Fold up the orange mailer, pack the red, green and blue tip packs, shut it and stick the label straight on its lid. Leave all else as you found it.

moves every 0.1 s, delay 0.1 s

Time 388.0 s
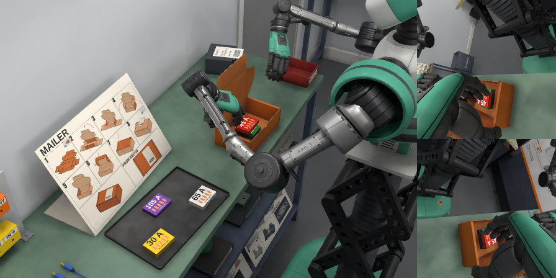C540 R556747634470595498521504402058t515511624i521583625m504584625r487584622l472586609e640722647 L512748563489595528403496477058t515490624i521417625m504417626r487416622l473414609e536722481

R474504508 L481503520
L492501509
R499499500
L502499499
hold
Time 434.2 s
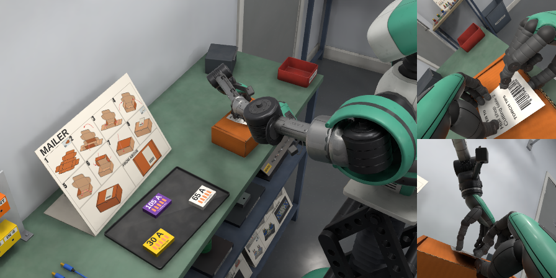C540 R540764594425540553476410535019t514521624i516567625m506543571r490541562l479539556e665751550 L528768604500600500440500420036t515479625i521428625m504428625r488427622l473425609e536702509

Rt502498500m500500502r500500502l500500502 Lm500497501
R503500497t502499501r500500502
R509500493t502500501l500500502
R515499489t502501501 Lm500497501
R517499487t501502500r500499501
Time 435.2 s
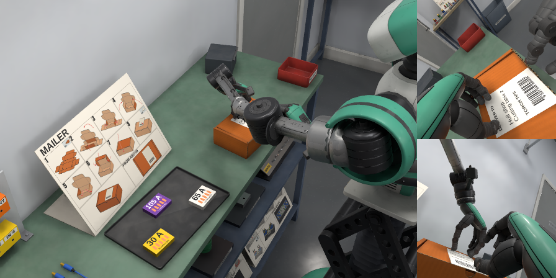C540 R551760586425541552476410535016t516524625i516567625m507543574r490540566l479539559e676748546 L528768604500600500441500420037t515479624i521428625m504427625r488427622l473425609e536703508

hold
hold
Lt498500500
hold
hold
R499501501
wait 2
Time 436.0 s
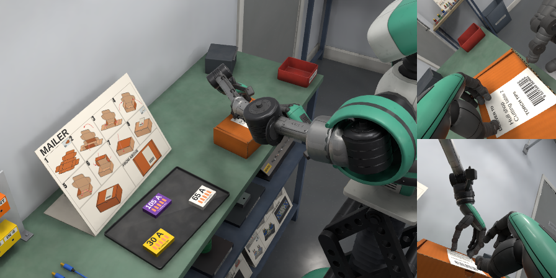C540 R551760586425540552476410535014t515526625i516567625m507543574r490540566l479539559e676748545 L528768604500600500441500420037t515479624i521428625m504427625r488427622l473425609e536703508

hold
R502499504 L503496497m500499501
R506497508 L508490493
R512495514 L516490488t500499500
R516493517 L521497484t501500500m500501499
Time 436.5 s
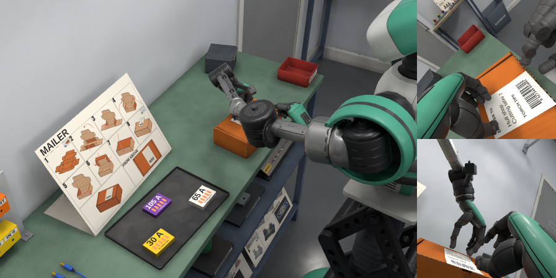C540 R552760588425541552476410535014t515526625i516567625m507543574r490540566l479539559e677748546 L530766602500600500441500420037t514479624i521428625m504426626r488427622l473425609e533703505

R513494513 L517508487
L508512494m500501499
R504499504 L503504498
R507497509e506496508 L504491498
R516494520 L509489493
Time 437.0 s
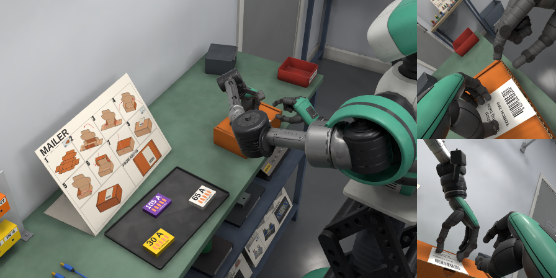C540 R557758593425541552476410535014t515526625i516567625m507543574r490540566l479539559e682746548 L535768598500600500441500420037t515479624i521428625m504427625r488427622l473425609e528705498

R524490528 L514494490e490496487
R528489531 L517500488e491498487
R526489528 L515503490
R516493518 L509509493
R506498507 L503515497
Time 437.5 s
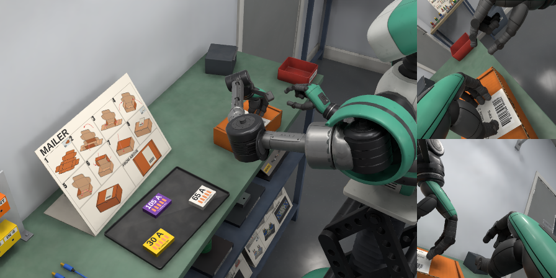C540 R568753606425541552476410535014t515526625i516567625m507543574r490540566l479539559e691739556 L542766593500600500441500420037t515479624i521428625m504427625r488427622l473425609e524704493

L499512499
hold
Lt500499500
hold
Li500500501
L499499500t501499500
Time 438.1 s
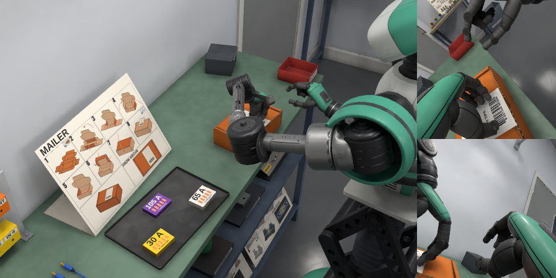C540 R569753607425540552476410535014t515526625i516567625m507543574r490540566l479539559e692738556 L542768593500600500441500419037t515479624i521428625m504427625r488427622l473425609e524705492

L499487500i500499501
L496478495
R500499500 L490474486
L482479473e483489473
L475483464e482491464
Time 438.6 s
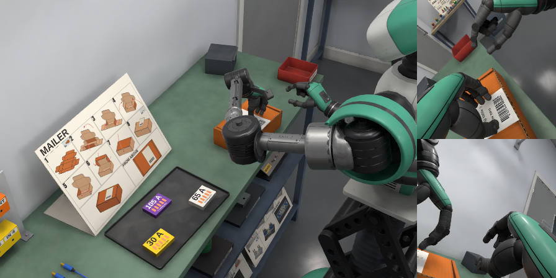C540 R569753607425540552476410535014t515526625i516567625m507543574r490540566l479539559e692739556 L540761589500600500441500420036t515479624i521427626m504427625r488427622l473425609e521703489

L471487458e483492459
L469487457e486493458
L469487457e489493459
L470487457e492493460
L476490466
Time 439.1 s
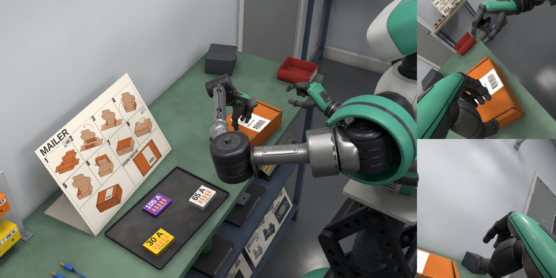C540 R569753607425540552476410535014t515526625i516567625m507543574r490540566l479539559e692738556 L525754569499600500441500419036t515479624i521427626m504427625r488427622l473425609e514698470

L487494482
L497499495
hold
hold
R495508498497496491500t500497500i500503500 L508506521
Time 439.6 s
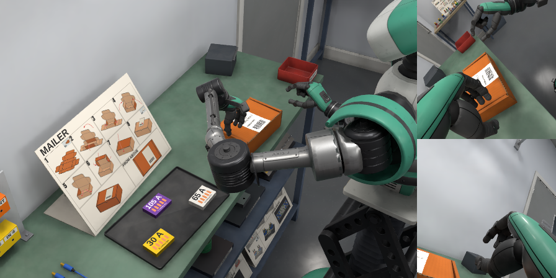C540 R569753607425540552476410535014t515526625i516567625m507543574r490540566l479539559e692738556 L520752562500600500441500420036t515479624i521427626m504427625r488427622l473425609e512697461

R489516495495493483500t500491500i500509500 L516512539
R488517494495492482500e490510472 L519514545
R490514496496493485500e491508483 L515512537
R491510495497493487500e499500516 L513510531
R490512495496493487500e505491550 L515511533501501500500
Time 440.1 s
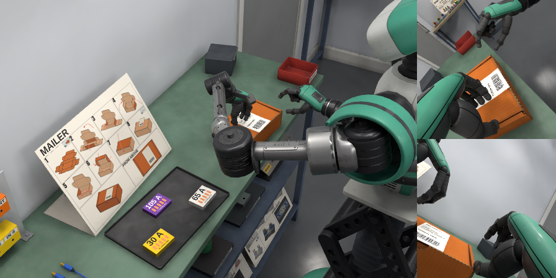C540 R564760605433561542452421537027t515518625i515576625m507543574r490540566l479539559e689741549 L527757578500600499441500420036t515479624i521427626m504427625r488427622l473425609e516700476

R489518495496493485500e503484568 L517514539
R491523499496494487500e496487555 L518517541
R493523502e492496524 L516519535
R496522503499499497500e492505499 L511519522
R498518500 L505517509
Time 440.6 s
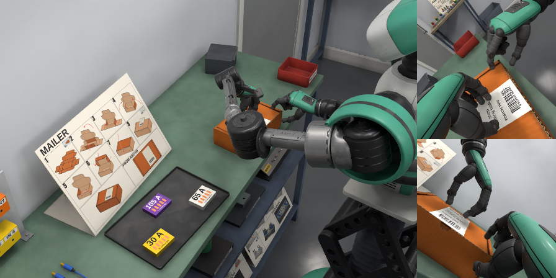C540 R560770604441574533435433536027t515517625i515576625m507543574r490540566l479539559e688737570 L535765596501600499440500420036t515479624i521427626m504427625r488427622l473425609e525703495

R500513499 L500513502
L498507501
R500502500 L496504502t499500500
Ri500498500 L494504504i500500499
L494504503
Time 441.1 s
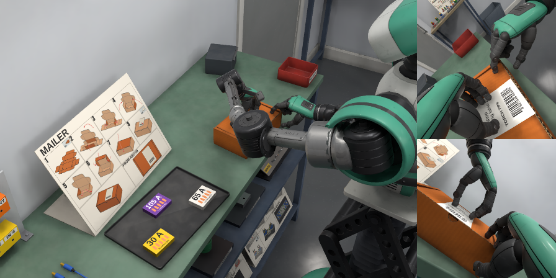C540 R560774604442574533435433536028t515517625i515578625m507543574r490540566l479539559e687740566 L535768598501600501440501420036t516479624i521428626m504428625r488427622l473425609e528705499

Lm500500501
Ri500497500 L497504500
Ri500496500 Lt496500500
Li500500501
Lt496500500
R499503501i500495500
R499506501 L496504500t496500500
L494504501m499499501
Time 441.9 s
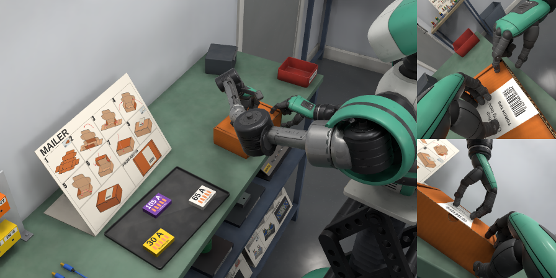C540 R560775604442574533435433536029t515517625i515578625m507543574r490540566l479539559e686740566 L535768599500600501440501420036t515479624i521428626m504428625r488427622l473425609e529705500

Ri501494500 L493504503
L492504504t498501500m499498501
Ri501493500 L492505505i499500499m500498501
Ri501492499 L491505504t499501500
R499505501499500499500 L491505504
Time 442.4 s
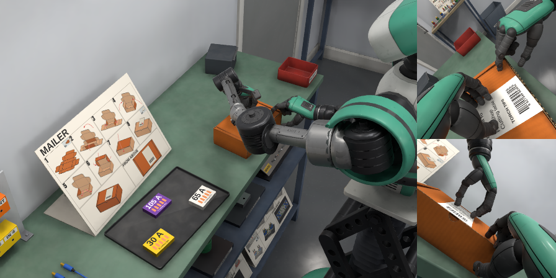C540 R560775603441574533435432536029t515517625i515579626m507543574r490540566l479539559e686740565 L533768600501600501440501420035t514478624i521428626m504429625r488427622l473425609e531705502

Ri501491499 L491505504t498501500m500497501
L492505504t498502500
L494505503
Ri501490499
hold
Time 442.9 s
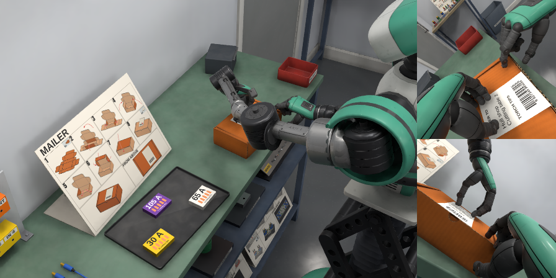C540 R560775603441574533436432536029t515517625i514578625m507543574r490540566l479539559e686740565 L530768602500600501440501420036t515479624i520428625m504428625r488427622l473425609e533704505

Ri502489499 Li501500501
hold
R499500501i502489499 Lm499497502
R498491499
R493487491i501489499 Lm499496502
R486489479e493504502 L497505499t498500501
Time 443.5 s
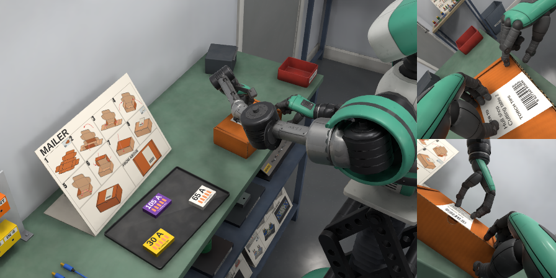C540 R560773603441574533435433536024t515517625i516570625m507543574r490540566l479539559e687739567 L530768602501600501440501420036t515480624i521428626m504428625r488427622l473425609e533704505

R480494468i499505501
R476497462i499508501 Li499500499
R477500464i499508501
R480505470e483514480
R486509480i500502500 Lt498501500m500496501
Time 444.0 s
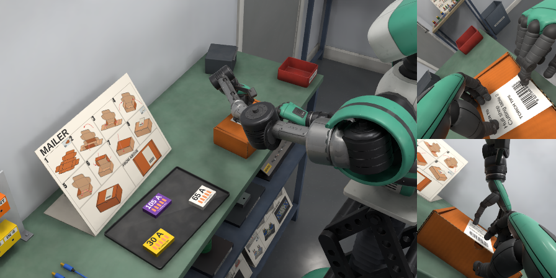C540 R550771587442574533435433536027t515517625i515575626m507543574r490540566l479539559e680744564 L530768602500600501440501420036t515478625i521428625m504427626r488427622l473425609e533704505

R492510491 Li501500501
R496510499
R498510503 Lt498501499
R499508503 Lm500497501
R499507502i500498500
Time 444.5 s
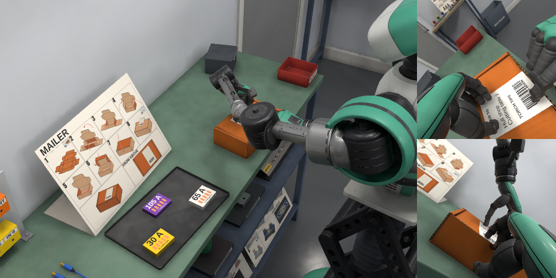C540 R547774583441574533435433536029t515517625i515579625m507543574r490540566l479539559e676747559 L530768602500600501440501420036t515478625i521428626m504427625r488427622l473425609e533704505

Ri500496500 L498505500499500500500
Ri500495500 Lt499501500i499500500
Ri500494500
Lt500501500
Ri501493500 Li500499499
Lt501501500m499498501
Ri501492500
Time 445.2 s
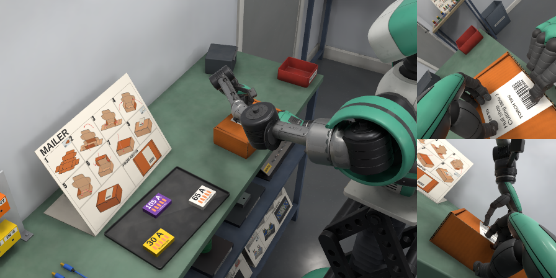C540 R547775583441573533436432536029t515517625i514579625m507543574r490540566l479539559e676747558 L530768602500600501440501420037t513479624i521428625m504427625r488427622l473425609e533704505

Ri501492500 Lt501500500
Ri501491500 L497505500t502495500i500502500m500501500
R499506503 L496506501t502490499i500505500m500502500
R499508503i501490500 Lt502486497i500506499m500503499
R499510503i501490499 Lt501488498m500503500
R499512503 Lt500495499i500501500m500502500
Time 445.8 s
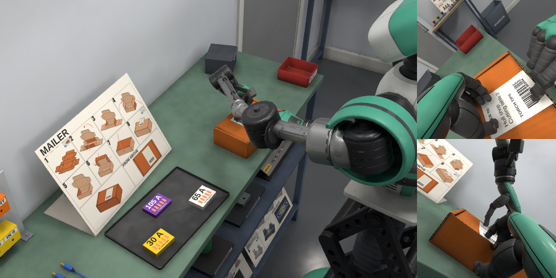C540 R547774583440573533436432535029t515517625i515578626m507543574r490540566l479539559e676747558 L529768602500600501440500420029t515474623i521431625m504428624r488427622l473425609e534704506

R499513503 Lt499510502i500495501m500498501
Ri501489499 Li500493502m500497502
Ri501488499 Lt500510502i500492502m500497502
R498512503i501487499 L497505500t500509502i500493502m500497502
Ri502486499 Lt500507501
